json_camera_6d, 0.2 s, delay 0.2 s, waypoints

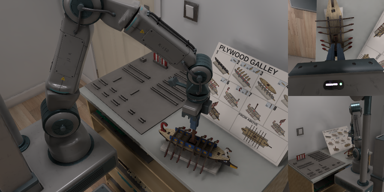R 169 95 923, 6 76 65, 53 -57 62, 6. Base. Camera 840, -5 -76 -65
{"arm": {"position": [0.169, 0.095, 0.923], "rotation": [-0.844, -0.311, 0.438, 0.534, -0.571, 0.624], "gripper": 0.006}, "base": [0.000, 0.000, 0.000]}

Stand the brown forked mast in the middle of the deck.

{"arm": {"position": [0.169, 0.102, 0.930], "rotation": [-0.848, -0.306, 0.432, 0.526, -0.574, 0.627], "gripper": 0.000}, "base": [0.000, 0.000, 0.000]}
